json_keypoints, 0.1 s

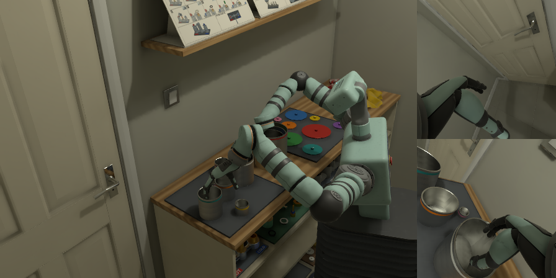R 557 -81 143, 0 0 -100, 100 -1 0, 52, tips 13 7 104, 20 72 105, 5 72 105. L 472 467 365, 0 0 -100, -80 -61 0, 81, tips 13 10 103, 18 -89 104, 3 -90 105. Base. Camera 119 1462 1168, 31 -81 -50, -94 -33 -6
{"right": {"points": [556.9, -80.5, 262.6, 520.9, -80.5, 142.7, 592.7, -81.2, 142.6], "thumb": [12.8, 7.3, 104.3], "index": [19.8, 71.8, 105.1], "middle": [5.2, 71.6, 105.2]}, "left": {"points": [472.2, 467.0, 484.6, 432.2, 436.3, 364.7, 512.3, 497.1, 364.6], "thumb": [12.7, 10.3, 103.3], "index": [17.8, -89.0, 104.3], "middle": [3.4, -89.5, 105.2]}, "base": [0.0, 0.0, 0.000]}

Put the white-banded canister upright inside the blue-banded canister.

{"right": {"points": [557.1, -80.0, 240.5, 521.2, -80.0, 120.5, 592.9, -80.7, 120.5], "thumb": [12.6, 7.5, 104.6], "index": [19.8, 71.2, 105.6], "middle": [5.2, 71.2, 105.5]}, "left": {"points": [472.3, 466.8, 484.7, 432.2, 436.1, 364.7, 512.3, 497.0, 364.6]}, "base": [0.0, -0.1, 0.000]}
